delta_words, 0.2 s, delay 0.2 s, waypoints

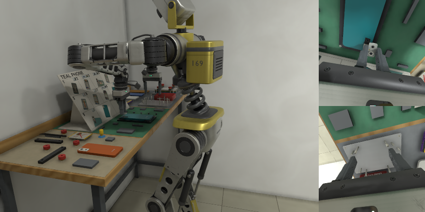R -51 320 1495, 0 100 0, -95 0 30, 80. L -199 359 1216, 0 100 -1, -23 -1 -97, 20. Base. Camera 410, -1 27 96, 100 3 0

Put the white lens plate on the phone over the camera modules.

R left 1 up 1 tipaway 0 L right 6 down 6 away 13 cw 4 close 2 B500500500
